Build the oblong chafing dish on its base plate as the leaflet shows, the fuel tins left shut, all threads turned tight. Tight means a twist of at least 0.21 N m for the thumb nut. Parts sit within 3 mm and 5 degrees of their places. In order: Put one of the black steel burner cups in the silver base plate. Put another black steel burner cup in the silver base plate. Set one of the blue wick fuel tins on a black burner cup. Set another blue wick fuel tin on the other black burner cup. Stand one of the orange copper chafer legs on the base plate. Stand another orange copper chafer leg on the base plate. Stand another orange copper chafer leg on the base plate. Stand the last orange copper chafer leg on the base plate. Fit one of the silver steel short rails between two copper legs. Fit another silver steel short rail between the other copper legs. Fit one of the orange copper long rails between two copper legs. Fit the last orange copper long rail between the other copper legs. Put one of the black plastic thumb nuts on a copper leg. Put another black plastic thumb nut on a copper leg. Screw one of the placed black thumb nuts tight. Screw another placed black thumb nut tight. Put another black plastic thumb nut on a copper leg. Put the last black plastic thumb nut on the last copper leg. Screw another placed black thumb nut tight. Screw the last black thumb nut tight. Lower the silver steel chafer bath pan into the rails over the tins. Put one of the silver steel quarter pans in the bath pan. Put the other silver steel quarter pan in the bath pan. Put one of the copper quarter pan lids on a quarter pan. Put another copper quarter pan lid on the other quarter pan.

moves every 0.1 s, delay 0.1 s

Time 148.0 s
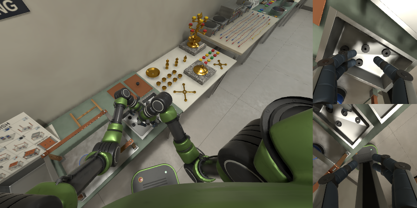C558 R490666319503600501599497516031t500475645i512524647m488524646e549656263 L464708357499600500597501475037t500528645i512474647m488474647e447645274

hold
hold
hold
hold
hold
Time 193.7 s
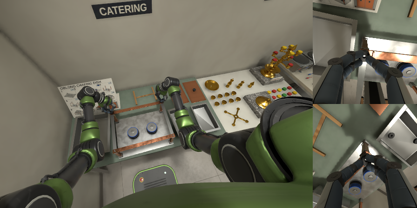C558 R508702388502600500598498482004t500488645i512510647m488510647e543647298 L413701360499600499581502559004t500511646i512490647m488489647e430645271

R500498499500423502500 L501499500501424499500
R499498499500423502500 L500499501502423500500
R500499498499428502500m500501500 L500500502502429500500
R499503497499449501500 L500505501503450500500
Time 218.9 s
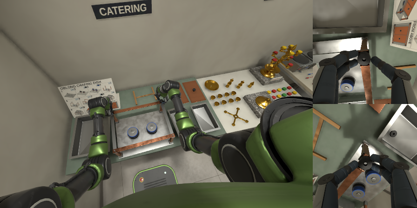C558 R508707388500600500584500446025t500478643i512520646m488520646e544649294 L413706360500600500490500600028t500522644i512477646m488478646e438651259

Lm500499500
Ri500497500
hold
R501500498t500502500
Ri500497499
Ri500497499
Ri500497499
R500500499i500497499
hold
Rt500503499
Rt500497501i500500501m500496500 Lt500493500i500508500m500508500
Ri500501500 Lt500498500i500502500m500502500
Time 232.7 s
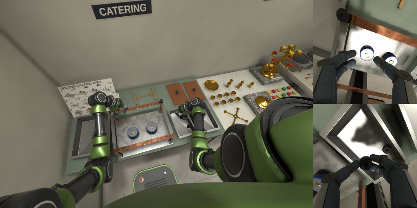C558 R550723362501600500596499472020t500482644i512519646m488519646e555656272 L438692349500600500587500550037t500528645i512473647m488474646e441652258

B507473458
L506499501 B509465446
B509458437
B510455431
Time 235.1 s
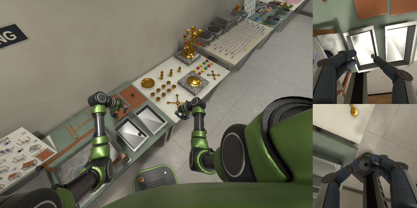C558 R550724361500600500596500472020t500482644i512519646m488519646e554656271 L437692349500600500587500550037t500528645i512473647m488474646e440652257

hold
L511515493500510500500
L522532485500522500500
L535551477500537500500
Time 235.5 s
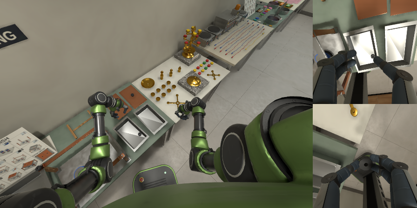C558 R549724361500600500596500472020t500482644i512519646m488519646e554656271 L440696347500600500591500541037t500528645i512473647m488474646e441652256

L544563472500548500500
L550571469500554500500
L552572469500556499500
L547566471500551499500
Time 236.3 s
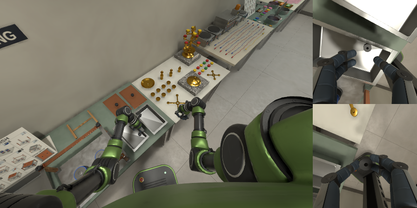C558 R549724361500600500596500472020t500482644i512519646m488519646e554656271 L465732333499600500588501452037t500528645i512473647m488474646e447652258

L501501497
hold
hold
hold
hold
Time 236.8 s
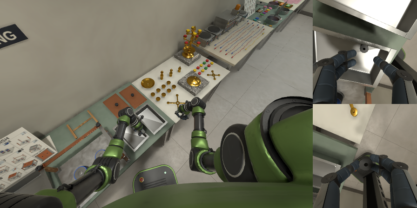C558 R549724361500600500596500472020t500482644i512519646m488519646e554656271 L466733333500600500587500450037t500528645i512473647m488474646e447652258

Rt500512496i500487495 L499500500
L498500500
hold
hold
hold
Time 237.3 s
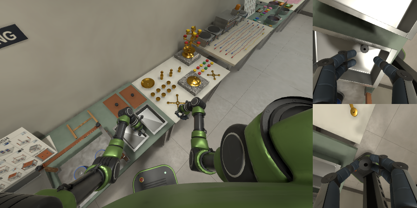C558 R549724361500600500596500472020t500481645i512518646m488518646e554656271 L465733333500600500587500450037t500528645i512473647m488474646e447652259

L500516498
L500532498
L500543497
L500542498
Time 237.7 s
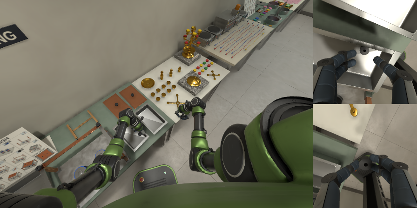C558 R549724361500600500596500472020t500481645i512518646m488518646e554656271 L465741333500600500587500450037t500528645i512473647m488474646e447650262

L499534498
L499523499
L499512499
L500505498
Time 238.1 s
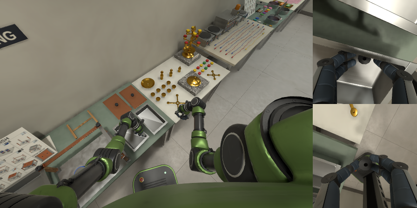C558 R549724361500600500596500472020t500481645i512518646m488518646e554656271 L465750332500600500587500450037t500528645i512473647m488474646e447648268

hold
hold
hold
Lt500496500i500504500m500503500
Lt500489500i500511500m500511500
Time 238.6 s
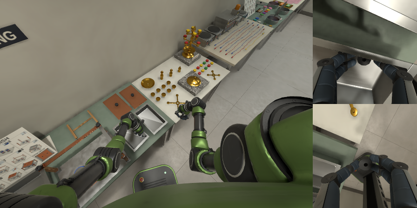C558 R549724361500600500596500472020t500481645i512518646m488518646e554656271 L465751332500600500587500450037t500528645i512474647m488474646e447648268

Lt500496499i500503499m500502500
Lt500498500i500502500m500501500
Lt500500501i500505500m500504500
Lt500501500i500504500m500504500
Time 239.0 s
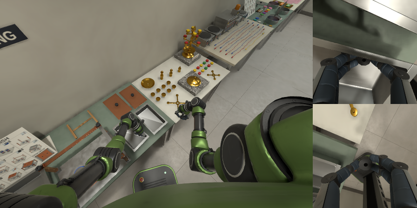C558 R549724361500600500596500472020t500481645i512518646m488518646e554656271 L465751332500600500587500450026t500522645i512479646m488478646e447648268

Lt500501500i500505500m500504500
Lt500496499i500501500m500501500
Lt500489497i500505498m500505498
Lt500486495i500507497m500507497
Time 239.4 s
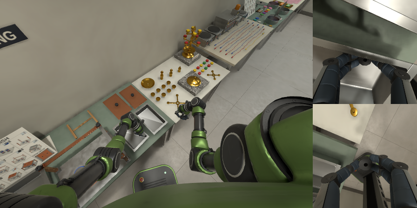C558 R549724361500600500596500472020t500481645i512518646m488518646e554656271 L465751332500600500587500450022t500521645i512482647m488482646e447648268

L499497499t500488496i500508497m500508497
L500484499i500509497m500509497
R498498500 L499468500500499500500i500510497
R492494504500501500500 L496453501500494500500
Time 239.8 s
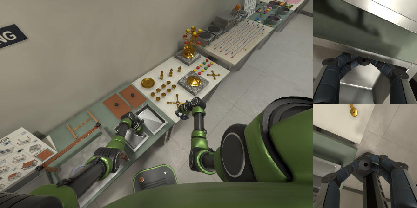C558 R549724361500600500596500472020t500481645i512518646m488518646e554656271 L465748332500600500587500450020t500519644i512482646m488481646e447649265

R483487511500503500500 L490444504500486500500
R471480519500506499500 L476439511500473500500t500488496i500511496m500511497
R462474526500509499500 L461437520500460500500t500486495i500512496m500512496
R456471531501511499500 L447439528500453500500i500513496
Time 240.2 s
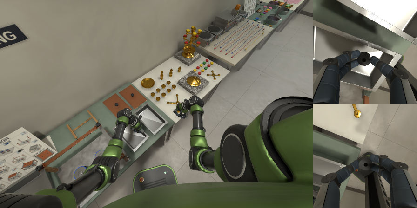C558 R542719367501600500594499467020t500481645i512518646m488518646e553655275 L459728336500600500596501473020t500519645i512482646m488482646e445652256

R454469532501513499500 L439444534500450500500
R452468533501515498500 L434449538500449500500
R451467533500515498500 L432453540500449500500
R451467534500515499500 L432456540500447500500
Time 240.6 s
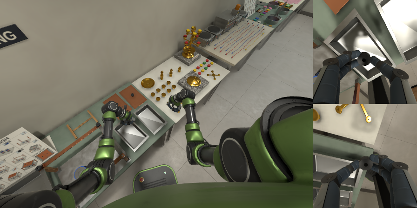C558 R527709377503600500588497452020t500481645i512518646m488518646e550654282 L439711347500600500596500529019t500519645i512482647m488482646e440652258

R453467533500514499500 L434459539500448500500
R458470529501511499500 L439463535501454500500
R464475524501508499500 L448468530501464500500
R476483516 L465478519501478501500
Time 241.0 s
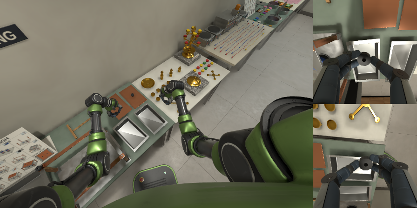C558 R514700386505600499581496442020t500481645i512518646m488518646e544650292 L420700358500600500571500570019t500519645i512482647m488482646e434649264

R488490508 L482488510500489501500
hold
hold
hold
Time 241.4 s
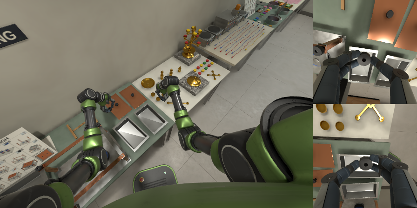C558 R509697389505600499580496440020t500481645i512518646m488518646e543649295 L414696361500600499561500579019t500519645i512482647m488482646e433647266

L501499499
hold
hold
hold
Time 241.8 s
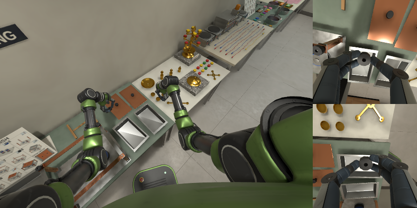C558 R509697389505600500580496440020t500481645i512518646m488518646e543649295 L414696362500600499561501579019t500519645i512482647m488482646e432647266

hold
hold
B498501502
B491503508
B481506517
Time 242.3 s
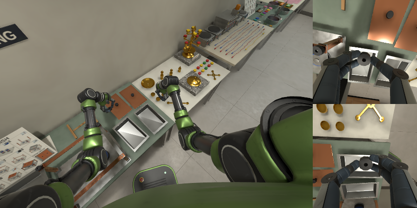C558 R509697388505600499580496440020t500481645i512518646m488518646e542649293 L414696361500600499561501579019t500519645i512482647m488482646e432647264

B470508525
B461511533
B453513540
Li500513495m500512496 B446515545
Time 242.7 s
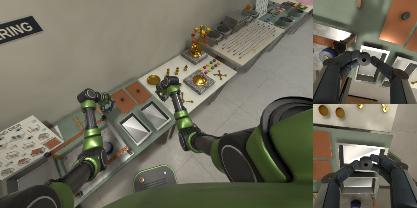C558 R509697387505600499580496440020t500481645i512518646m488518646e542649290 L414696360500600499561501579019t500519645i512482647m488482646e432648259

B441516549
R500500500 B438517553
B437516555
B437516554
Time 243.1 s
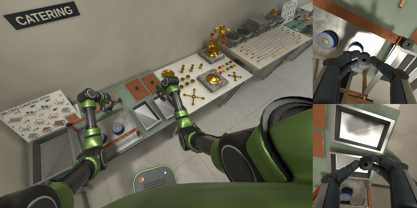C558 R510697388505600499580496440020t500481645i512518646m488518646e542649291 L414696361500600499561501579019t500519645i512483646m488482646e432647261

B438516553
B441516551
B446515546
B453513540
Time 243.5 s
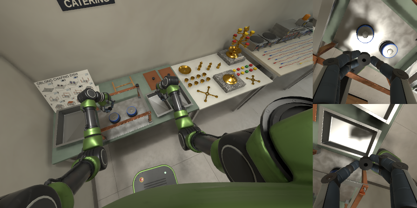C558 R509697389505600500580496440020t500481645i512518646m488518646e543649296 L414696362500600500561500579019t500519645i512483646m488482646e433647268

B460511534
B469509527
Ri500488497 B479506519
B489503510
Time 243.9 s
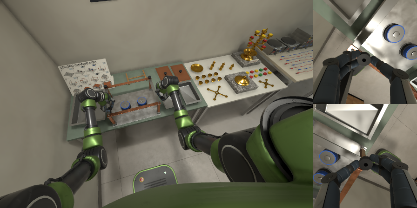C558 R509697390505600500580496440020t500481645i512518646m488518646e543649297 L414696363500600500561500579019t500519645i512483646m488482646e433647269

hold
hold
hold
Lt500487496m500512495
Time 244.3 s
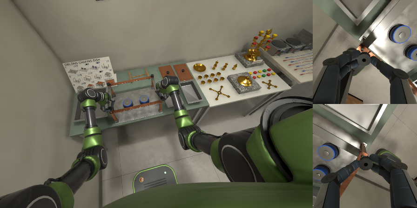C558 R509698389505600499580496440020t500481645i512518647m488518646e543649294 L414696362500600499561501579019t500519645i512483646m488482646e432647266

hold
hold
hold
hold
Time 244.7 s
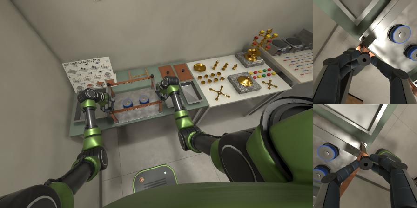C558 R509697389505600500580496440020t500481645i512518647m488518646e543649295 L414696362500600500561500579019t500520645i512483646m488483645e433648267

hold
R498499500 L499499499500496501500t500488496i500511496m500509497
R496498499 L497498497501492502500t500491498i500509497m500507498
R495496499 L496497495501489503500
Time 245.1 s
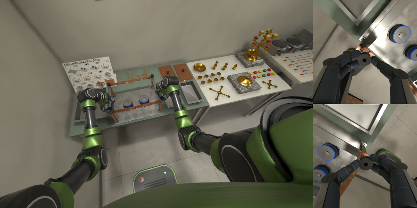C558 R509697388505600499580496440020t500481645i512518647m488518646e543649294 L413696361499600500558501581020t500520645i512483646m488483646e433648265

R495496499500499500500 L495496495502489503500t500490497
R496497499 L497497496501492502500
hold
hold
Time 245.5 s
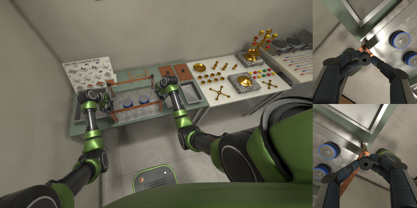C558 R507696389505600499580496440020t500481645i512518647m488518646e542649296 L412695361496600500550501587020t500520646i512483646m488483646e434649264

L500499500500499500500
hold
Ri500488495
R500506498 L500507498
